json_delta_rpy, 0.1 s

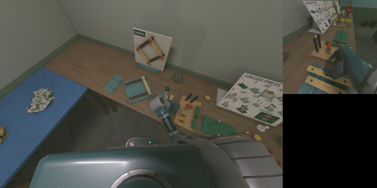R 376 -266 95, 49 -27 -83, -48 -88 0, 21, tips 15 22 124, 15 72 126, 7 44 74, -10 40 66, -21 39 59. Base. Head -4 62. Camera 115 -7 766, 47 -3 -88, -6 -100 0

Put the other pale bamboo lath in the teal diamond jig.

{"arm": {"position": {"x": 0.4, "y": 1.0, "z": -4.8}}}
